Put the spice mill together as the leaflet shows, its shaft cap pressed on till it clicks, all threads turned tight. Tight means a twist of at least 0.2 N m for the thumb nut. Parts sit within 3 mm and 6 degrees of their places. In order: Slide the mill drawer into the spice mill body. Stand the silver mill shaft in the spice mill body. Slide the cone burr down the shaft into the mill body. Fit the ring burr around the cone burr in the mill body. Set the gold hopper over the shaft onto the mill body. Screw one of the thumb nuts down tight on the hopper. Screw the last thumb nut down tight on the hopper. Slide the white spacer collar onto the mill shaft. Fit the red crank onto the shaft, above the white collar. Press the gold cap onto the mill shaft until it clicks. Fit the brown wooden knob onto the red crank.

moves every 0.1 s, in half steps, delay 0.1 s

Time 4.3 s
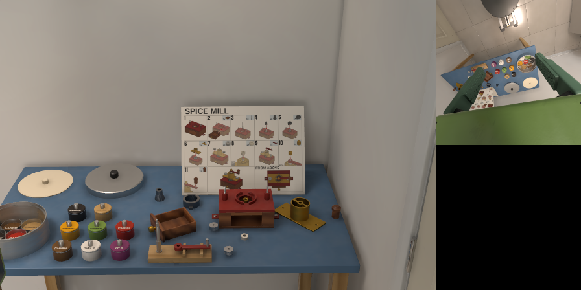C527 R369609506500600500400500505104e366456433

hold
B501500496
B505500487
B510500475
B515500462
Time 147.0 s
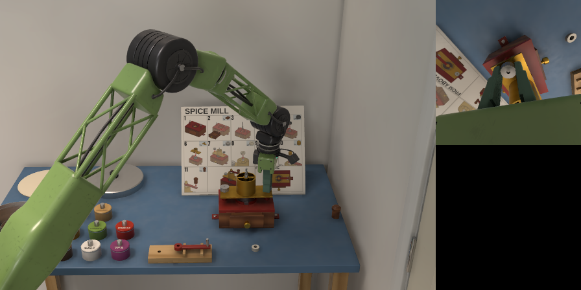C527 R536729610500600500470500405026e467600545

R500500500500582500500
R500500500500580500500
R500500500500564500500
R500500500500544500500
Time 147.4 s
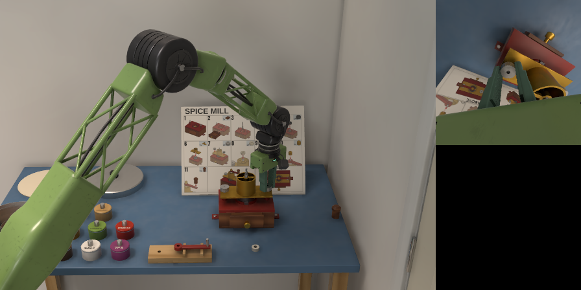C527 R536729610500600500418500443026e467600545

R500500500500532500500
R500500500500528500500
R500500500500526500500
R500500500500526500500
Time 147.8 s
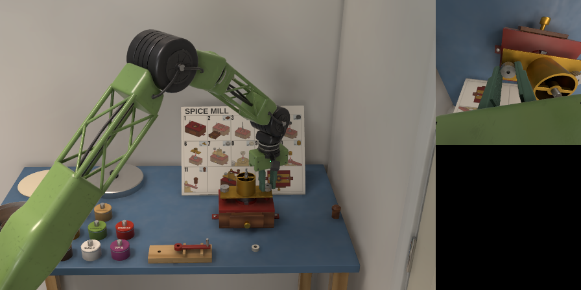C527 R536729610500600500407500462026e467600545

R500500500500528500500
R500500500500528500500
R500500500500528500500
R500500500500526500500
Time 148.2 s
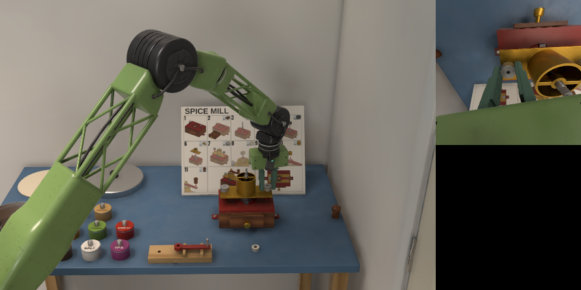C527 R536729610500600500401500484026e467600545

R500500500500526500500
R500500500500528500500
R500500500500528500500
R500500500500528500500
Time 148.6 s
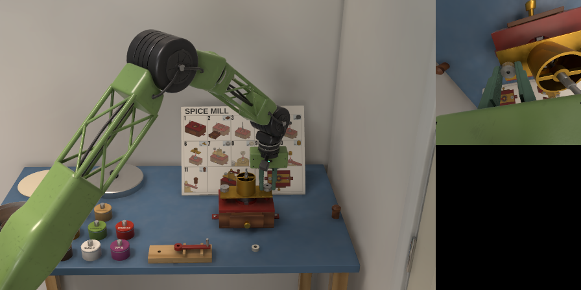C527 R536729610500600500400500501026e467600545

R500500500500528500500
R500500500500528500500
R500500500500528500500
R500500500500526500500
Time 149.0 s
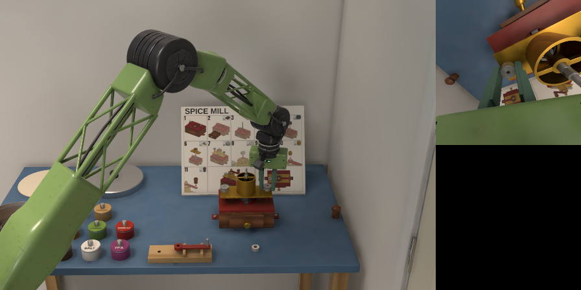C527 R536729610500600500402500522026e467600545

R500500500500526500500
R500500500500528500500
R500500500500528500500
R500500500500528500500
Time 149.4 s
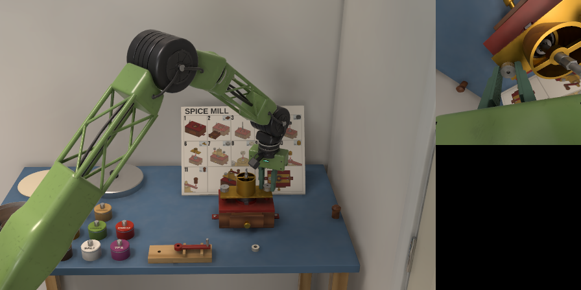C527 R536729610500600500409500541026e467600545

R500500500500528500500
R500500500500544500500
R500500500500564500500
R500500500500578500500
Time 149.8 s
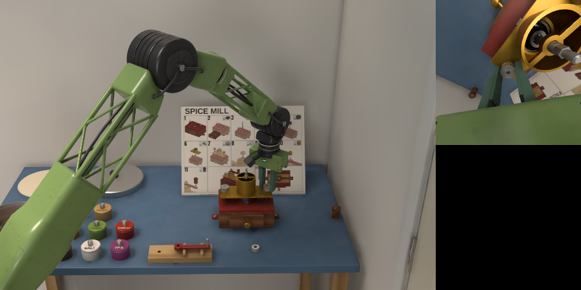C527 R536729610500600500422500563026e467600545

R500500500500582500500
R500500500500582500500
R500500500500582500500
R500500500500582500500
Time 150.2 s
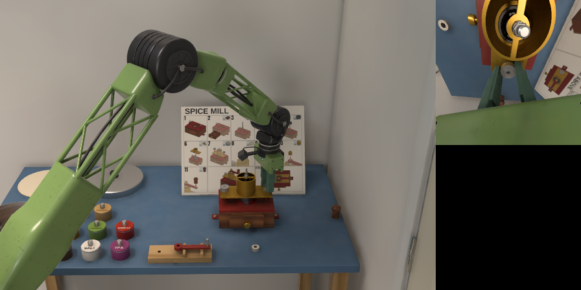C527 R536729610500600500477500597026e467600545

R500500500500580500500
R500500500500562500500
R500500500500542500500
R500500500500530500500
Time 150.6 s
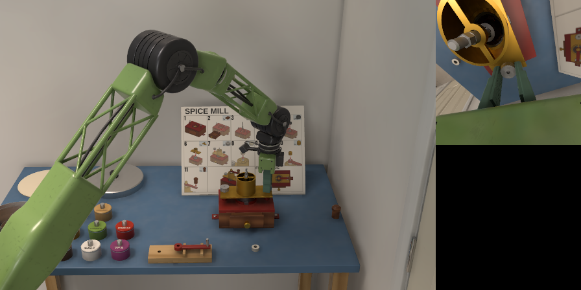C527 R536729610500600500527500596026e467600545

R500500500500528500500
R500500500500526500500
R500500500500526500500
R500500500500528500500
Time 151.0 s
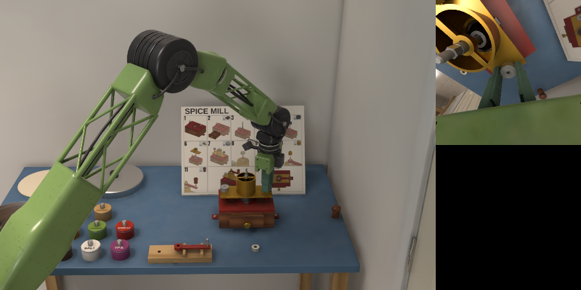C527 R536729610500600500546500589026e467600545

R500500500500534500500
R500500500500554500500
R500500500500572500500
R500500500500566500500
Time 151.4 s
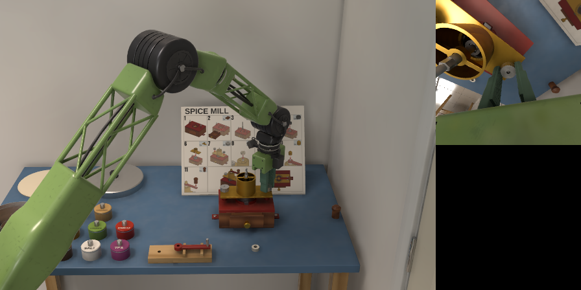C527 R536729610500600500567500574026e467600545

R500500500500546500500
R500500500500534500500
R500500500500528500500
R500500500500528500500
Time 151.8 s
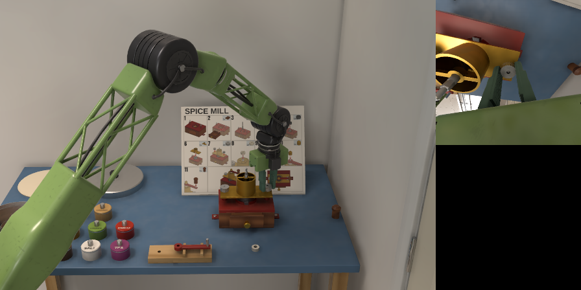C527 R536729610500600500590500543026e467600545

R500500500500528500500
R500500500500528500500
R500500500500530500500
R500500500500546500500
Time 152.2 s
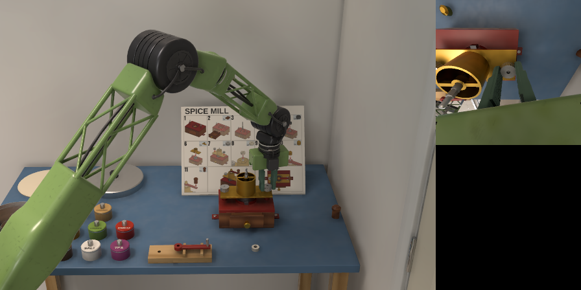C527 R536729610500600500598500521026e467600545

R500502500500568500500
R500502500500580500500
R500502500500582500500
R500502500500580500500
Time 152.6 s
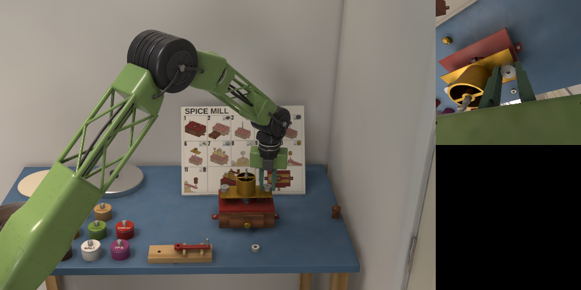C527 R536730610500600500598500479026e467600545

R500502500500558500500
R500502500500526500500
hold
hold
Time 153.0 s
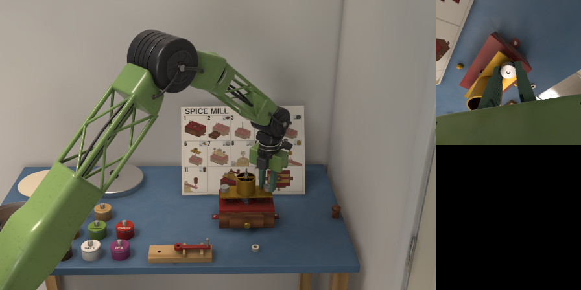C527 R536730610500600500581500442026e467600545

R500502500500498500510
R500502500500498500507
R500500500
hold
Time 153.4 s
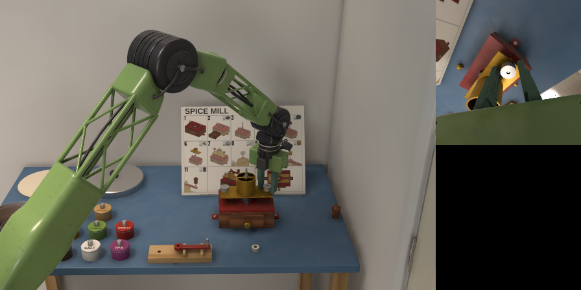C527 R536730610500600500581500442035e467600545

R500500500500490500500
R500500500500460500500
R500500500500430500500
R500500500500418500500
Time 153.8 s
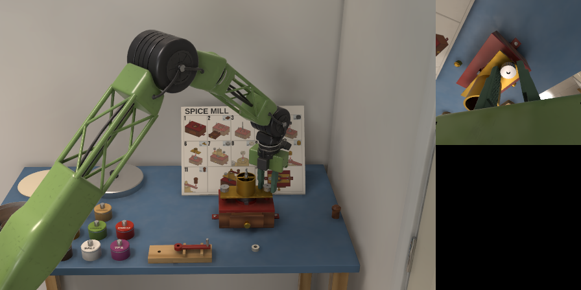C527 R536730610500600500588500452033e467600545

R500500500500416500500
R500500500500416500500
R500500500500416500500
R500500500500416500500
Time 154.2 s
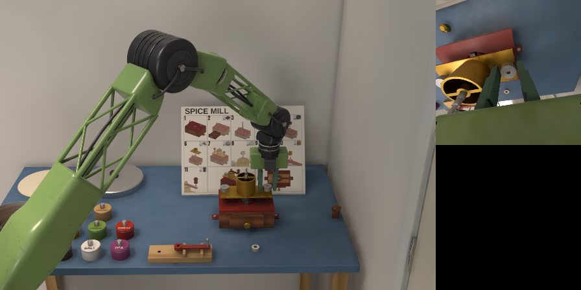C527 R536730610500600500599500512033e467600545

R500500500500416500500
R500500500500416500500
R500500500500416500500
R500500500500416500500
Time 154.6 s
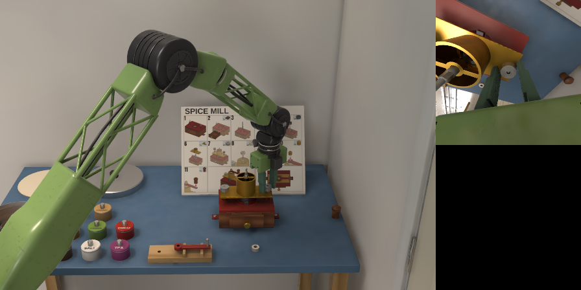C527 R536730610500600500574500567033e467600545

R500500500500416500500
R500500500500416500500
R500500500500416500500
R500500500500416500500
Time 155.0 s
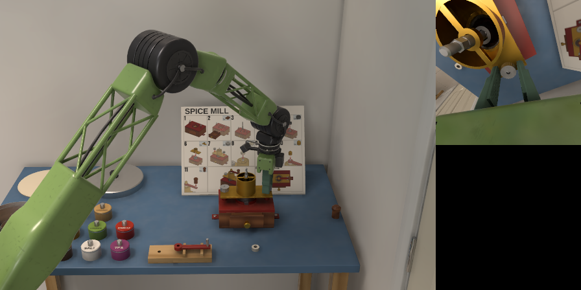C527 R536730610500600500514500599033e467600545

R500500500500416500500
R500500500500416500500
R500500500500416500500
R500500500500416500500
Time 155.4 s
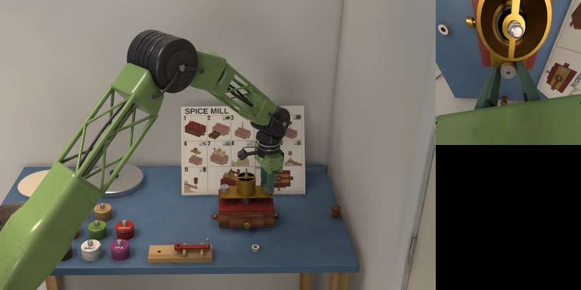C527 R536730610500600500453500589033e467600545

R500500500500416500500
R500500500500416500500
R500500500500416500500
R500500500500416500500
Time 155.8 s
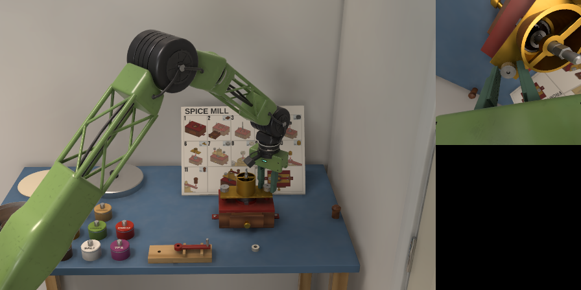C527 R536730610500600500414500552033e467600545

R500500500500416500500
R500500500500416500500
R500500500500416500500
R500500500500416500500
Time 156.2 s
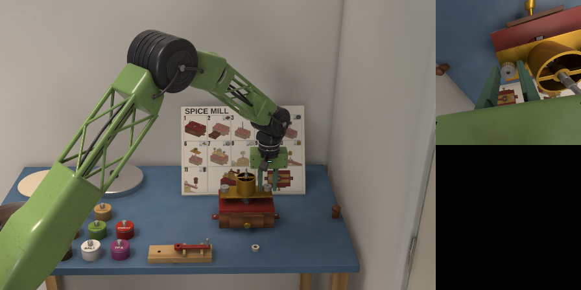C527 R536730610500600500401500485033e467600545

R500500500500416500500
R500500500500416498500
R500500500500416498500
R500500500500416500500
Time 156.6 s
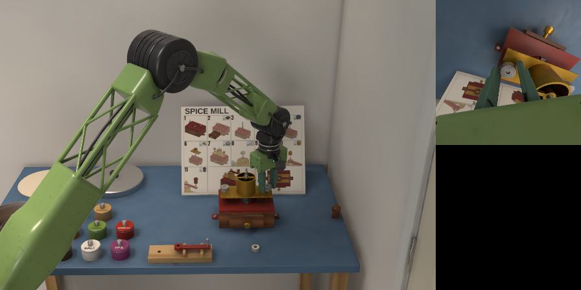C527 R536730610500600500423500436033e467600545

R500500500500418500500
R500500500500442500500
R500500500500474500500
hold
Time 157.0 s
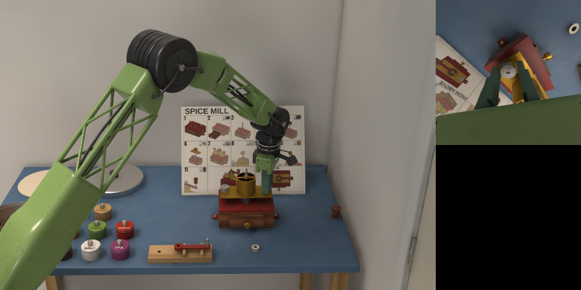C527 R536730610500600500470500405033e467600545

hold
R500500500500500500467
hold
hold
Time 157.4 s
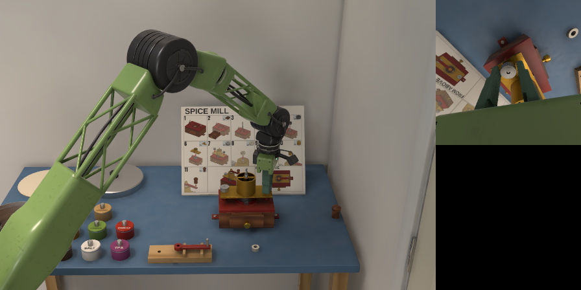C527 R536730610500600500471500404029e467600545

hold
hold
hold
R500500500500502500500
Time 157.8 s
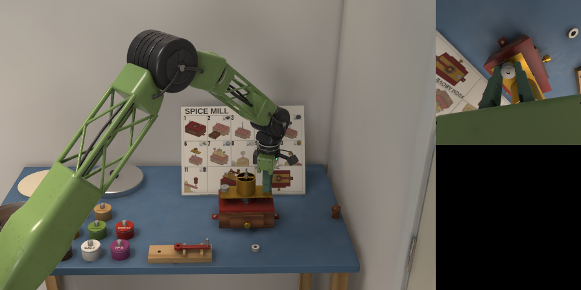C527 R536730610500600500471500404024e467600545

R500500500500526500500
R500500500500558500500
R500500500500578500500
R500500500500584500500
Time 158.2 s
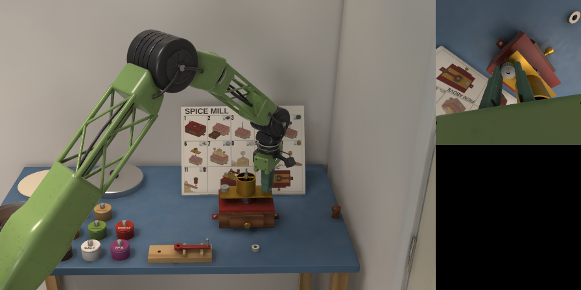C527 R536730610500600500439500420024e467600545

R500500500500584500500
R500500500500584500500
R500500500500584500500
R500500500500578500500
